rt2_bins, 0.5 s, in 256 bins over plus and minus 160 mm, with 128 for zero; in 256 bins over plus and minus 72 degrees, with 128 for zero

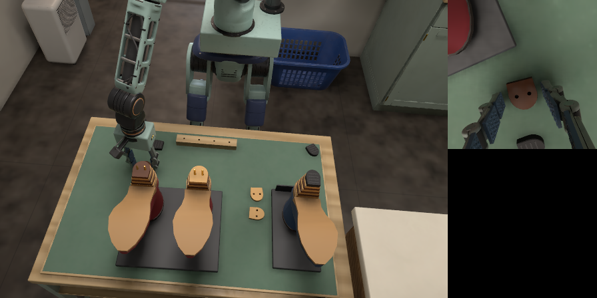R 497 -238 38, 0 0 -100, -12 -99 0, 58. Base. Camera 1050 5 932, -58 0 -82, -7 100 5

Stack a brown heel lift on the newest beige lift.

0 128 128 126 128 128 128 200 128 128 128
